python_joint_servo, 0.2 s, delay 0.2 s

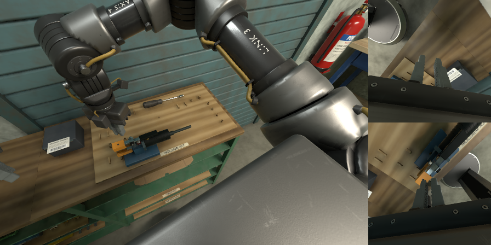R joints 113 -1 -107 98 -70 21 -129, 468 7 187, 0 0 -100, -66 -75 0, 9. L joints 121 41 -119 118 -72 17 97, 469 298 194, 0 0 -100, 91 40 0, 20. Torso joints 756. Base. Head -30 52. Camera 116 -36 595, 53 -31 -79, -50 -87 0
right.servo_j([1.980, -0.023, -1.865, 1.712, -1.215, 0.363, -2.254])
right.gripper.move(0.009)
left.servo_j([2.116, 0.718, -2.083, 2.056, -1.262, 0.297, 1.695])
left.gripper.move(0.020)
torso.move(0.756)
base.move(0.000, 0.000, 0.000)
head.move(-0.523, 0.905)

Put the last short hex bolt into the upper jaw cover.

right.servo_j([1.921, -0.107, -1.911, 1.626, -1.178, 0.326, -2.344])
right.gripper.move(0.000)
left.servo_j([2.116, 0.719, -2.082, 2.058, -1.262, 0.296, 1.696])
